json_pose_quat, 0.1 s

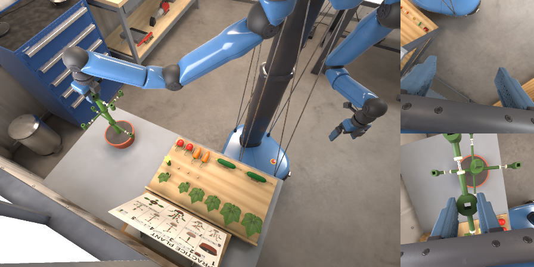R 92 -856 459, -16 -20 -97, -82 58 1, 32. L 275 216 244, 0 0 -100, 0 100 0, 94. Base. Camera 703 -471 1158, -49 3 -87, 10 100 -2
{"right": {"position": [0.092, -0.856, 0.459], "rotation": [0.116, 0.457, -0.880, 0.053], "gripper": 0.032}, "left": {"position": [0.275, 0.216, 0.244], "rotation": [0.001, 0.000, 1.000, 0.001], "gripper": 0.094}, "base": [0.000, 0.000, 0.000]}

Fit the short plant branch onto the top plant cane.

{"right": {"position": [0.056, -0.880, 0.469], "rotation": [0.085, 0.439, -0.894, 0.036], "gripper": 0.000}}
